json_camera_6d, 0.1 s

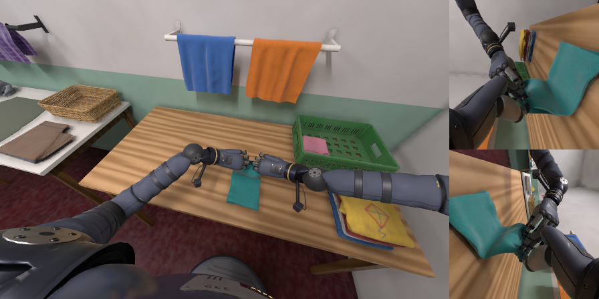R 150 71 627, -8 -6 100, -98 -19 -9, 2, tips 17 42 122, 21 59 125, 5 57 124, -13 54 122, -28 56 109. L 68 58 639, 42 5 90, -89 -18 43, 4, tips 17 -41 122, 21 -61 125, 4 -60 124, -12 -56 122, -28 -58 109. Base. Head 14 48. Camera 626, 0 -67 -74
{"right": {"position": [0.150, 0.071, 0.627], "rotation": [-0.198, 0.979, 0.039, -0.977, -0.194, -0.090], "gripper": 0.002, "thumb": [0.017, 0.042, 0.122], "index": [0.021, 0.059, 0.125], "middle": [0.005, 0.057, 0.124], "ring": [-0.013, 0.054, 0.122], "little": [-0.028, 0.056, 0.109]}, "left": {"position": [0.068, 0.058, 0.639], "rotation": [-0.182, 0.983, 0.036, -0.887, -0.180, 0.426], "gripper": 0.004, "thumb": [0.017, -0.041, 0.122], "index": [0.021, -0.061, 0.125], "middle": [0.004, -0.060, 0.124], "ring": [-0.012, -0.056, 0.122], "little": [-0.028, -0.058, 0.109]}, "base": [0.000, 0.000, 0.000], "head": [0.243, 0.839]}

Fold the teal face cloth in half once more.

{"right": {"position": [0.143, 0.092, 0.610], "rotation": [-0.174, 0.973, 0.152, -0.982, -0.160, -0.097], "gripper": 0.000, "thumb": [0.016, 0.049, 0.119], "index": [0.020, 0.052, 0.123], "middle": [0.004, 0.056, 0.124], "ring": [-0.013, 0.054, 0.122], "little": [-0.028, 0.056, 0.109]}, "left": {"position": [0.060, 0.078, 0.623], "rotation": [-0.158, 0.976, 0.147, -0.891, -0.205, 0.405], "gripper": 0.000, "thumb": [0.017, -0.048, 0.119], "index": [0.020, -0.053, 0.123], "middle": [0.004, -0.057, 0.123], "ring": [-0.012, -0.056, 0.122], "little": [-0.027, -0.058, 0.109]}, "base": [0.000, 0.000, 0.000], "head": [0.240, 0.839]}
